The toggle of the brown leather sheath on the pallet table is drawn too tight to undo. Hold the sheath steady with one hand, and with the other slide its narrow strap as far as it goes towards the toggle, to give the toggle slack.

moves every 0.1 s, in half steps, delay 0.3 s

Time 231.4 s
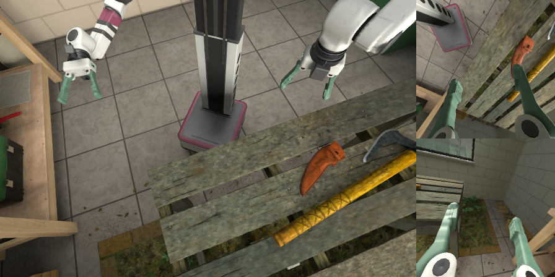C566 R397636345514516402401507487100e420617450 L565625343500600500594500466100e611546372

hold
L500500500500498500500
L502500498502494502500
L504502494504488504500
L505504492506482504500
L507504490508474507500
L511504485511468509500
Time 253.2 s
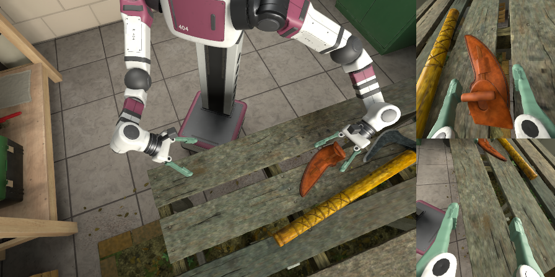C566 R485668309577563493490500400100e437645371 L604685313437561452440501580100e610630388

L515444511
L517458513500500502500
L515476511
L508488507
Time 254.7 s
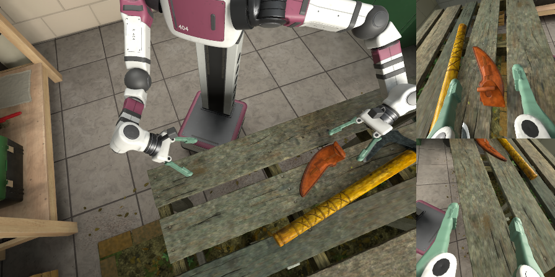C566 R485668309577563493490500400100e437645371 L609668317436560452440500580100e615611391

done
